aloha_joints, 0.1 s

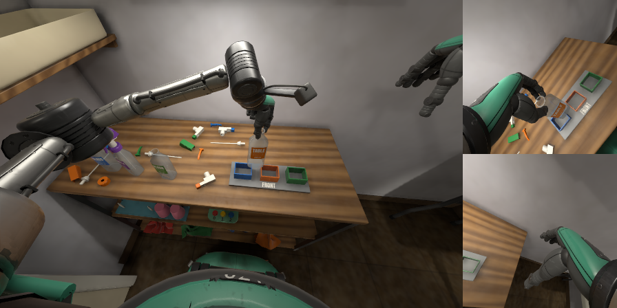R joints 72 79 -40 117 71 -89 42, 478 -352 356, 0 0 -100, 98 -17 0, 96, tips 15 -12 123, 21 106 124, 4 106 125, -13 107 122, -28 104 102. L joints 80 27 -71 112 53 -86 58, 466 -37 232, -6 -2 -100, -93 37 5, 19, tips 15 -29 124, 24 -62 125, 6 -63 125, -10 -42 56, -22 -42 51. Torso joints 257. Base. Camera 128 8 543, 62 8 -78, 11 -99 -1
[1.402, 0.469, -1.245, 1.947, 0.917, -1.493, 1.004, 0.20, 0.015, -0.029, 0.124, 0.024, -0.062, 0.125, 0.006, -0.063, 0.125, -0.010, -0.042, 0.056, -0.022, -0.042, 0.051, 1.262, 1.371, -0.697, 2.034, 1.245, -1.553, 0.729, 1.00, 0.015, -0.012, 0.123, 0.021, 0.106, 0.124, 0.004, 0.106, 0.125, -0.013, 0.107, 0.122, -0.028, 0.104, 0.102, 0.257, 0.000, 0.000, 0.000]

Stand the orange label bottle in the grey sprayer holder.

[1.400, 0.360, -1.299, 1.901, 0.857, -1.440, 0.970, 0.04, 0.017, -0.045, 0.119, 0.023, -0.055, 0.123, 0.006, -0.056, 0.122, -0.011, -0.042, 0.056, -0.021, -0.041, 0.051, 1.262, 1.370, -0.697, 2.034, 1.244, -1.553, 0.730, 1.00, 0.015, -0.012, 0.123, 0.021, 0.106, 0.124, 0.004, 0.106, 0.125, -0.013, 0.107, 0.122, -0.028, 0.104, 0.102, 0.256, 0.000, 0.000, 0.000]
